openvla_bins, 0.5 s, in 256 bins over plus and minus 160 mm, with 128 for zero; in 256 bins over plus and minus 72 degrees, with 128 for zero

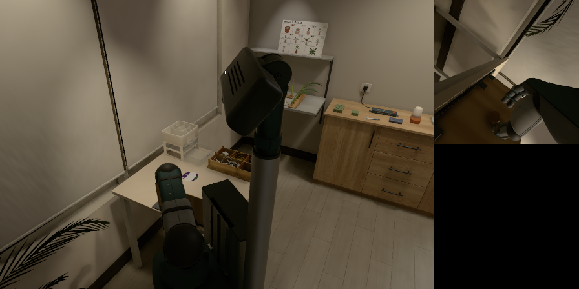R -207 342 1490, 37 -39 84, -93 -19 32, 45, tips 15 17 124, 24 76 125, 6 77 125. Base. Camera 1151, 0 -86 -51

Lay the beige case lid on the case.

130 128 133 129 129 128 118 128 128 128 128 128 128 128 128 128 128 128 128
